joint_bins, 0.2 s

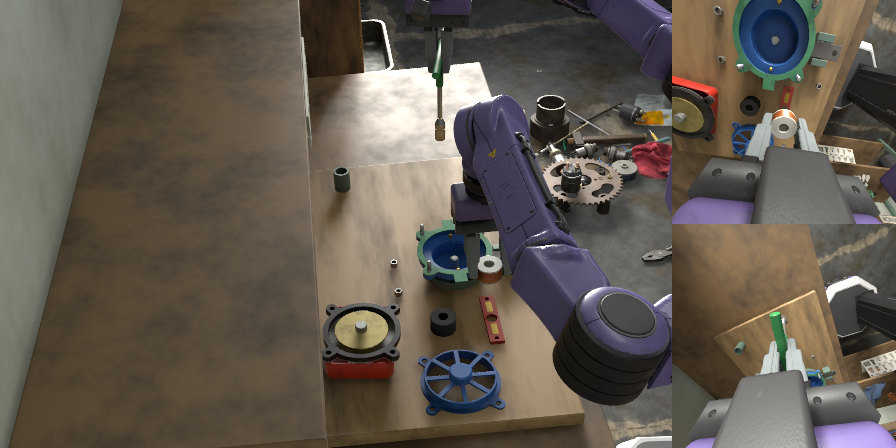R joints 107 67 103 102 -8 -158 -153, 452 -339 215, 0 0 -100, -99 17 0, 11. L joints 103 27 94 107 -36 -118 35, 412 30 115, -1 1 -100, -100 -7 1, 34. Torso joints 607. Base. Camera 538 1027 982, 6 -78 -62, -100 -2 -7

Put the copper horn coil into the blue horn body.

128 128 128 128 128 128 128 0 126 97 128 93 125 126 126 64 129 128 128 128
